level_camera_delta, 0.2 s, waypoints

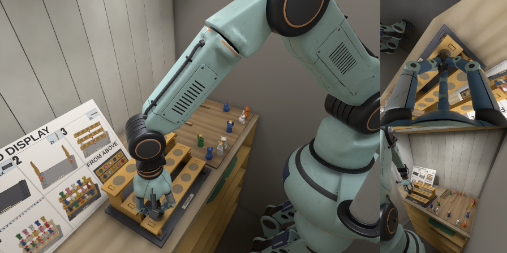R -93 540 331, 0 100 0, -94 0 33, 12, tips 0 -15 146, 12 6 146, -12 6 146. Base. Camera 643, 0 62 78, 100 0 0

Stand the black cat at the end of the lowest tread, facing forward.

R500504500502502503488t500507497i492495496m508495495 B500500500
